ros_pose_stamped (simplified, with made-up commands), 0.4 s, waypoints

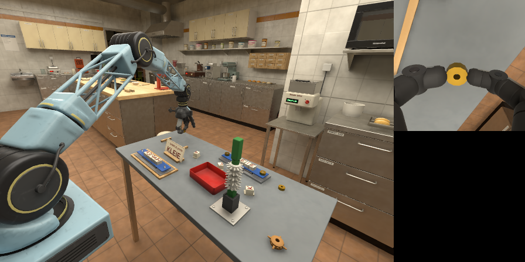R 888 246 871, 6 1 -100, 97 23 6, 23, tips 0 -27 158, 30 104 172, 0 19 160, -30 107 171. Camera 30 -464 1313, 76 53 -37, 58 -81 2
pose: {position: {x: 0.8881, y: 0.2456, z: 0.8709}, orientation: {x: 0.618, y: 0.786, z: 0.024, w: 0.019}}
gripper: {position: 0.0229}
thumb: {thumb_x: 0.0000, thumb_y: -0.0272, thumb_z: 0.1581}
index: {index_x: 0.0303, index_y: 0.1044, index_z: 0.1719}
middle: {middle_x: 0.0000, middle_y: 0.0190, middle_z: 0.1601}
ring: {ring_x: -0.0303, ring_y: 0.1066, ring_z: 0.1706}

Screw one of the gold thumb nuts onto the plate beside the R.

pose: {position: {x: 0.7838, y: 0.3074, z: 0.8711}, orientation: {x: 0.536, y: 0.844, z: 0.019, w: 0.013}}
gripper: {position: 0.0078}
thumb: {thumb_x: 0.0000, thumb_y: -0.0251, thumb_z: 0.1569}
index: {index_x: 0.0303, index_y: 0.1014, index_z: 0.1729}
middle: {middle_x: 0.0000, middle_y: 0.0142, middle_z: 0.1583}
ring: {ring_x: -0.0303, ring_y: 0.1036, ring_z: 0.1726}
